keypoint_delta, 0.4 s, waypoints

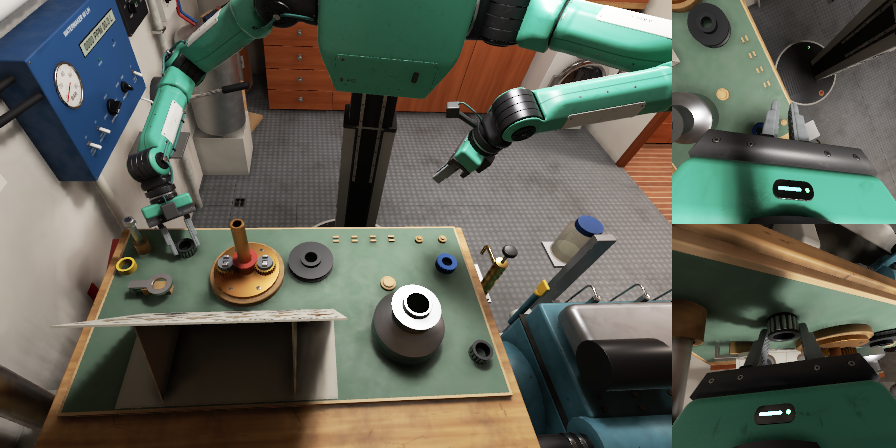R -331 749 551, 35 76 -54, 84 0 55, 43. L 270 542 623, -36 90 23, 53 -1 85, 14. Base. Camera 1685, 4 76 65, 100 -6 0

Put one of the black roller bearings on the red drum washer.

R500471498510501506495501500 L500500500500500500500500500 B500500500
